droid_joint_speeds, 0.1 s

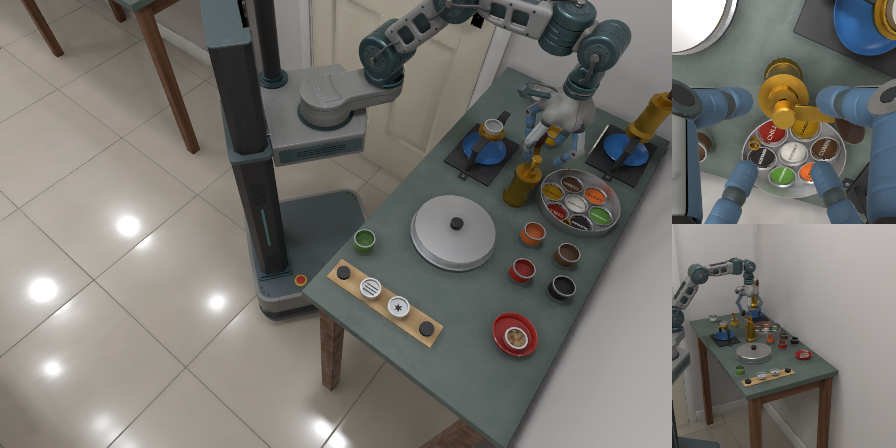R joints -4 58 30 65 -2 85 -67, 492 -350 200, 0 0 -100, 97 26 0, 73, tips 0 -45 157, 46 0 157, 0 46 157, -46 0 158. Torso joints 589. Base. Camera -151 -918 959, 14 52 -84, 97 -24 2

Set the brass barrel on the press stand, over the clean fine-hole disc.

[-0.14, 0.18, 0.12, 0.34, 0.04, -0.46, 0.02, 0.66, 0.000, 0.016, 0.000, -0.022, 0.000, -0.004, 0.000, -0.022, -0.004, 0.015, 0.000, 0.000, 0.000, 0.000, 0.000, 0.00]
